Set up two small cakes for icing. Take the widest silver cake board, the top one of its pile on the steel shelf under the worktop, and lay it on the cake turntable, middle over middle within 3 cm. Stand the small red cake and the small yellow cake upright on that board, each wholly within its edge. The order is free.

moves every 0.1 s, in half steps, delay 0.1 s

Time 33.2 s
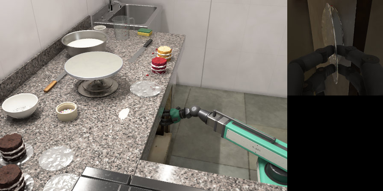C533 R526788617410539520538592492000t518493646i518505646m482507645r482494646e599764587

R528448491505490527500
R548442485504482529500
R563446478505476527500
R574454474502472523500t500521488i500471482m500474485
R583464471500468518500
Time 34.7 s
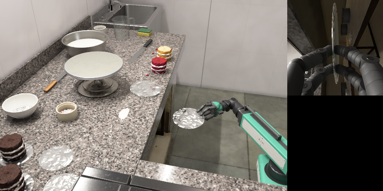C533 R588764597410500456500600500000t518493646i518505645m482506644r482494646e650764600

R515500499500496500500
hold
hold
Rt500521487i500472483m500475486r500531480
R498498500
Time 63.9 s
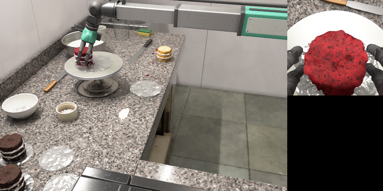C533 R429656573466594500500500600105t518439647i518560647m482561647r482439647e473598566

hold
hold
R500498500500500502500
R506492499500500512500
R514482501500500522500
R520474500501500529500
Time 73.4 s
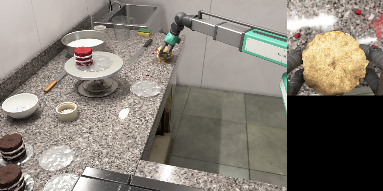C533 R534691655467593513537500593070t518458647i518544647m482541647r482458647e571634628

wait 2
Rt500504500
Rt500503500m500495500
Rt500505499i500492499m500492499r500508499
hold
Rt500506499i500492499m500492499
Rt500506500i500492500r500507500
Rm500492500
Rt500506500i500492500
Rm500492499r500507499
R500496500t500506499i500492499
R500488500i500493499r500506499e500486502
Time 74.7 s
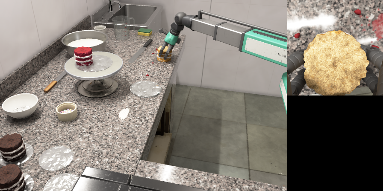C533 R534691655467593513537499593062t518461647i518540647m482537647r482463647e571634628

R500474500t500504500i500495500m500495500r500504500e500474502
R500460500i500496500m500496500r500503500e502464500
R502448500t500503500i500497500m500497500r500502500e504456499
R502440498t500503500e509456498
R500444498i500497500r500502500e504458499
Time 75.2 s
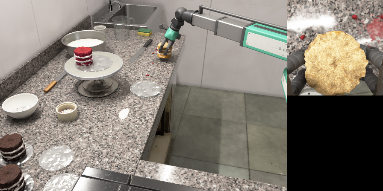C533 R534683655467593514537500593062t518461647i518540647m482537647r482463647e571626628

R500446500e500458500
R500446502i500496499r500503499e500458502
R500444500t500506499i500493499m500493499r500507499e502458500
R500444500i500492499m500492499e502458500
R500446500e500458500
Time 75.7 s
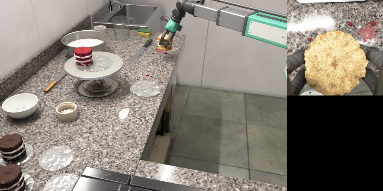C533 R534669655466593514537500593062t518462647i518540647m482537647r482463647e572611628

R500446500i500494499m500494499r500505499e500458500
R500446498t500504499i500495499m500495499r500504499e500458500
R500452498t500503500i500497500m500496500r500503500e498458502
R500464500m500497500r500502500e493462505
R500480502498500498500t500502500i500498500r500501500e495480505
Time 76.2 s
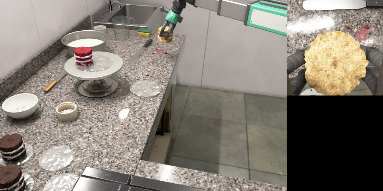C533 R534658655466593514537500593061t518462646i518539646m482536647r482464646e572601628

R500496500m500497499e498496502
hold
hold
Rt500504499i500495499m500494499r500504499
Rt500506499i500493499m500493499r500506499
R486494487501498506500
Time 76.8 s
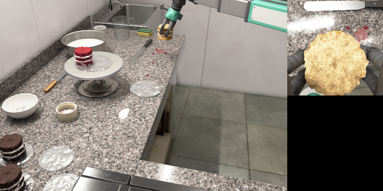C533 R534656655467594513537500593062t518462647i518540646m482537647r482463646e571598628

R468488467506496513500t500504500i500495500m500494500r500504500
R453484450507494516500t500503500i500496500m500496500r500503500
R442484440507492518500i500497500r500502500
R435486434503492515500t500503500m500497500r500502500
R432490432502490511500t500502500i500497500
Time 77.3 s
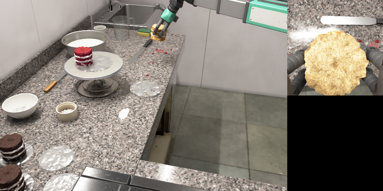C533 R522652643455588515532500595062t518462647i518540647m482537647r482463647e569598618

R430494429503490507500r500502500
R429494427501490504500i500497500
R427496425499490504500t500504499m500496499
R425498424500490502500i500495499m500494499r500504499
R424498422500488502500i500494499
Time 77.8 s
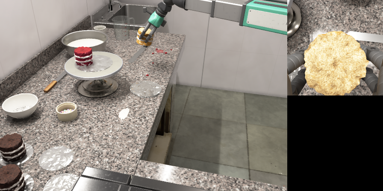C533 R502651623450586512523500597062t518462647i518540647m482538647r482463647e555598602

R422498421500488502500i500495500
R422498421500488502500i500496500m500496500r500503500
R420498419500488500500t500503500i500497500r500502500
R420500417500490500500m500497500
R420500419500490500500i500497500r500502500
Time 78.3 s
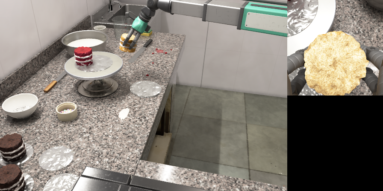C533 R480650600448585507512500599062t518461647i518540647m482537647r482463647e536598586

R420500419500488502500m500496499r500503500
R422498420500488502500t500504500i500495500m500494499r500504500
R428498423500488500500t500505499i500494499r500505499
R434500432498490500500m500494499
R450504454499494496500t500504499i500496499m500495499r500504499
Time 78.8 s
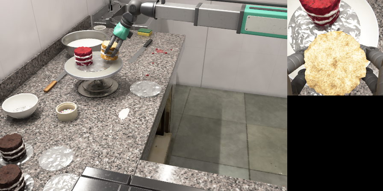C533 R459651578448585501501499600061t518462647i518539647m482537647r482463647e516598569

R467510479500498488500t500503500m500496500r500502500
R480514496499500485500i500497500
R484514501499500485500t500502500i500497500m500497500r500502500
R490512500499498485500r500502500
R494508499500498488500
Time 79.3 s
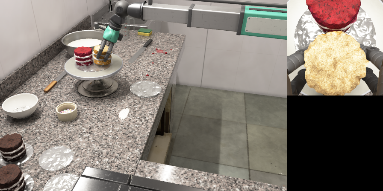C533 R451654573458591500500500600062t518461647i518540647m482538647r482463647e502598565

R498506502500500492500t500504500i500496500m500495499r500503500
R500506500500500492500t500505500i500494500m500494499r500505500
hold
R500502500500500498500i500495499
Rt500503499i500496499m500496499r500503499
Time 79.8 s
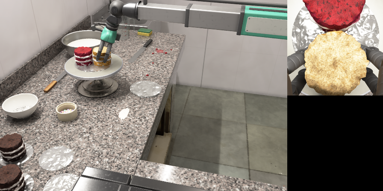C533 R451655573465594500499500600061t518462647i518539647m482537647r482464647e497598566

Rr500502499
R500502500i500497500m500497500
Rt500499500i500500501m500500501r500498500
Rt500489501i500510501m500511501r500488501
Rt500480501i500518500m500520500r500479501
Rt500481500i500518499m500521499r500480500
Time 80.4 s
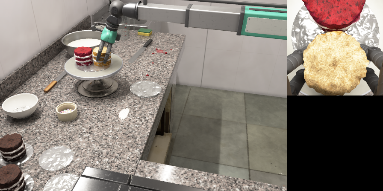C533 R451656573464593500499500600075t518454647i518545648m482543648r482456647e497598566

Rm500514499
Rt500496499
hold
hold
hold
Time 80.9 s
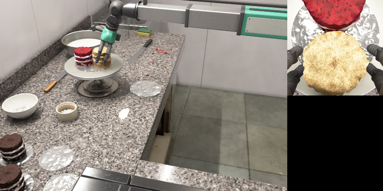C533 R451656573464593500499500600105t518439647i518560646m482561647r482440647e497598566

hold
R504496501501500506500
R508488500499500514500
R513480498500500522500
R514476501501500527500
R516472501499500526500
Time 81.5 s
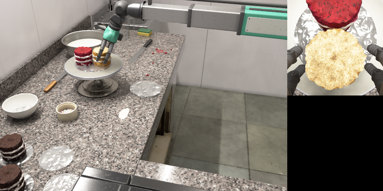C533 R452653573455589500499500600105t518439647i518560646m482561647r482439647e503598565

R516470501499500526500
R520468500501500527500
R522464500501502527500
R529462499501500529500
R533458500501500529500
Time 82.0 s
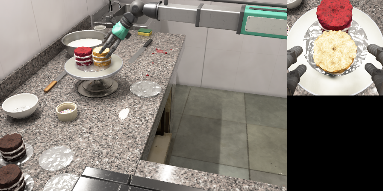C533 R458643573432573500500500600105t518439647i518560646m482561647r482439647e525598565

R539456499501500529500
R543456500499500528500
R547454501499500526500
R549454499501500527500
R543458498502500523500
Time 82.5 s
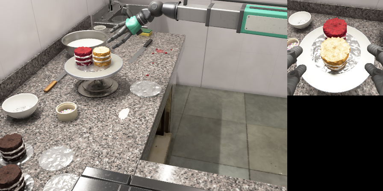C533 R467632573416555499500500600105t518439647i518560646m482561647r482439647e542598564

R535468501500500518500
R520482500500500510500
R506492499
hold
hold
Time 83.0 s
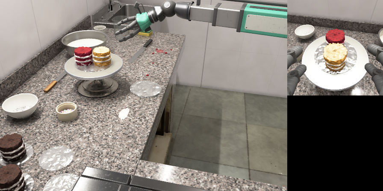C533 R475624573410543500500500600105t518439647i518560646m482561647r482439647e553598563

R500500500
hold
hold
hold
hold
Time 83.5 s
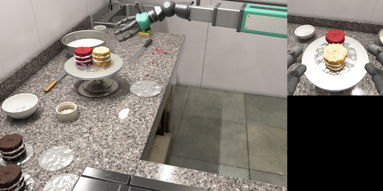C533 R475625573410543500500500600105t518439647i518560646m482561647r482439647e553598563

hold
hold
hold
hold
hold
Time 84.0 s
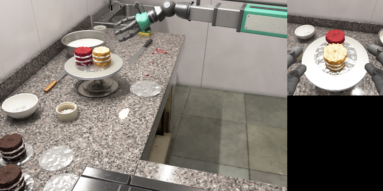C533 R475625573410543500500500600105t518439647i518560646m482561647r482439647e553598563

done
